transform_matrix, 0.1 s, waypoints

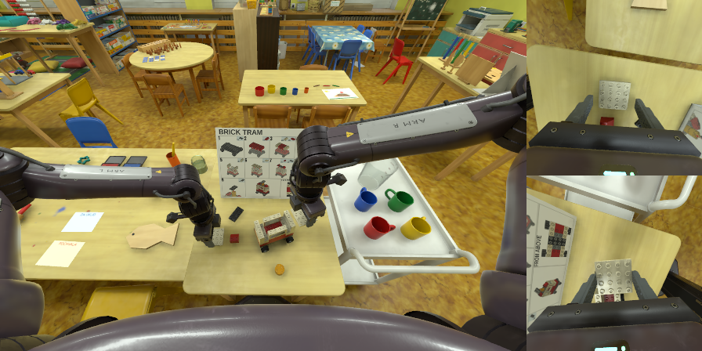R 395 -133 161, 3 -10 -99, -94 -34 0, 63. L 384 180 44, 0 0 -100, 100 4 0, 76. Base. Head -1 50. Camera 133 -1 668, 64 -1 -77, -1 -100 0
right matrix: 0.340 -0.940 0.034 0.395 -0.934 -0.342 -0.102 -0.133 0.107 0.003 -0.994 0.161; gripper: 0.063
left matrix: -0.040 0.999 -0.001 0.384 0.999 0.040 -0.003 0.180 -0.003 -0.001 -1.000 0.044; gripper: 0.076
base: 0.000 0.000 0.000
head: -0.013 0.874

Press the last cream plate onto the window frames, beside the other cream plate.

right matrix: 0.356 -0.934 0.029 0.396 -0.928 -0.357 -0.104 -0.078 0.108 0.010 -0.994 0.151; gripper: 0.053
left gripper: 0.077
head: -0.008 0.875
